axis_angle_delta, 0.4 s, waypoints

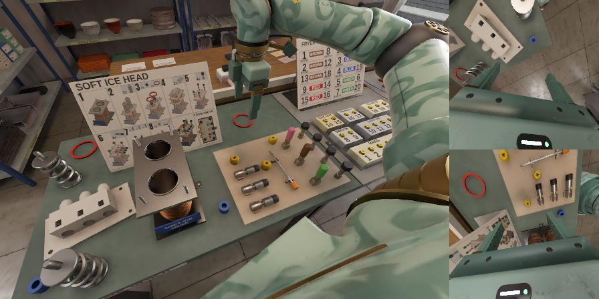R 451 -303 241, 0 0 -100, -97 25 0, 89. L 450 311 247, 1 0 -100, -57 82 -1, 95. Base. Camera 150 -42 515, 54 -35 -76, -54 -84 0

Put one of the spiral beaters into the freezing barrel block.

right position: -7.7 8.9 -10.8; rotation: -0.01 0.00 1.00 11.0; gripper: 5.7
left position: -8.0 -9.4 -4.8; rotation: 0.25 -0.08 -0.97 1.1; gripper: 4.4
base: 0.0 0.0 0.0
